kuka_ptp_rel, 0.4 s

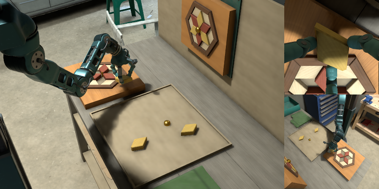R joints -39 33 82 -27 -82 -144, 518 290 91, 3 -2 -100, -100 2 -3, 50, tips 0 -32 152, 30 17 152, -29 16 151. Torso joints 695. Base. Camera 43 -1060 1098, 31 72 -62, 90 -43 -6

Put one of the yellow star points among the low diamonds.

PTP_REL {A1 -7.08, A2 9.47, A3 -18.30, A4 7.71, A5 13.77, A6 -11.07}
GRIP(35.2)
SET_middle({middle_x 0.5, middle_y 0.1, middle_z 0.9})
